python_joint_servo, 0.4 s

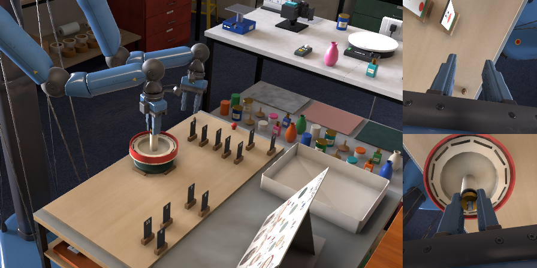R joints -38 32 75 0 -106 144, 505 120 158, 1 0 -100, 96 -28 1, 23. L joints 35 13 92 20 -110 76, 455 391 103, 9 -33 -94, -97 -26 0, 41. Torso joints 830. Base. Camera 1454 -961 1066, -48 69 -54, 80 60 6
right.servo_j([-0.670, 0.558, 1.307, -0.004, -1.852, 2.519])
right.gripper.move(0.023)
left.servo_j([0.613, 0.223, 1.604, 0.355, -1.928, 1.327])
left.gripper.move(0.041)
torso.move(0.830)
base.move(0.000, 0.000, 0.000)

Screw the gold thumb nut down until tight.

right.servo_j([-0.673, 0.556, 1.308, -0.005, -1.854, 2.880])
right.gripper.move(0.000)
left.servo_j([0.614, 0.223, 1.605, 0.356, -1.929, 1.326])
